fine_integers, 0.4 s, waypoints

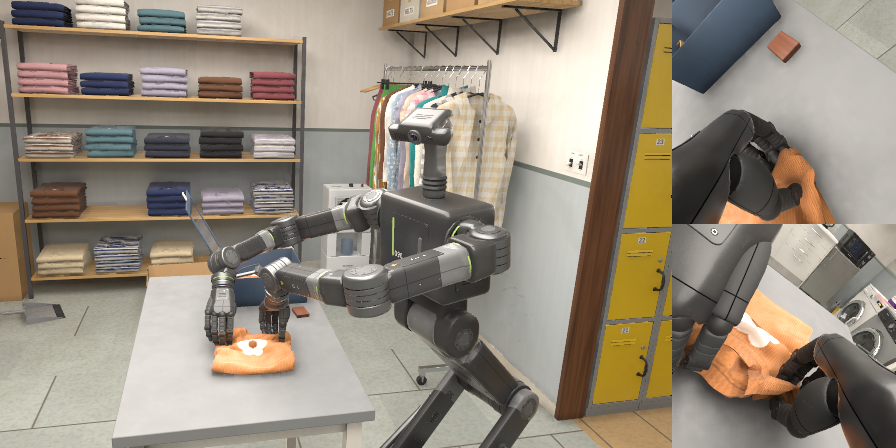R 511 -205 18, 5 15 -99, 41 90 16, 13, tips 16 35 122, 21 61 124, 4 65 124, -13 61 122, -27 63 109. L 380 -153 18, 5 16 -99, 32 93 17, 31, tips 15 -23 124, 21 -69 125, 4 -68 125, -12 -64 122, -28 -66 109. Base. Camera 982 1107 713, -50 -83 -26, -86 51 4
51128,-20503,1833,6520,30459,2513,1298,1575,3488,12204,2076,6068,12404,428,6504,12428,-1268,6094,12188,-2722,6288,10906,37975,-15326,1824,5167,30613,2564,3052,1462,-2318,12373,2060,-6893,12471,416,-6847,12465,-1230,-6448,12177,-2764,-6616,10933,0,0,0

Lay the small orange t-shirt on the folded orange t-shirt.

51103,-20553,1654,6517,30482,2459,1674,1537,3058,12372,2073,5950,12414,429,6390,12533,-1269,5733,12196,-2737,5901,10906,38036,-15163,1538,5166,30630,2638,3105,1490,-2318,12413,2064,-6882,12471,411,-6981,12539,-1233,-6504,12176,-2758,-6586,10932,13,1,-1
